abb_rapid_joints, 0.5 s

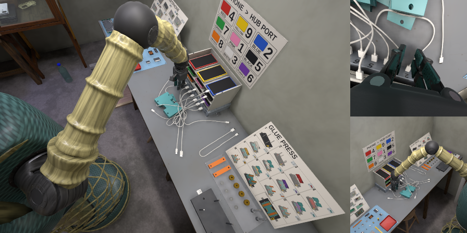R joints 129 -3 3 91 -5 -34 31, 838 -167 59, 8 -3 -100, 38 93 0, 25. Torso joints 653. Base. Camera 191 -501 943, 44 21 -87, 59 -80 10
MoveAbsJ [129.4,-3.5,3.3,90.9,-4.8,-34.1,30.9], vmax, fine, tool0;
g_MoveTo 25.1;
Set_torso [653.3];
Set_base [0.0,0.0,0.0];

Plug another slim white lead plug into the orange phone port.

MoveAbsJ [125.4,-3.9,12.2,84.6,-12.9,-39.9,12.8], vmax, fine, tool0;
g_MoveTo 22.2;
Set_base [0.1,0.0,0.0];
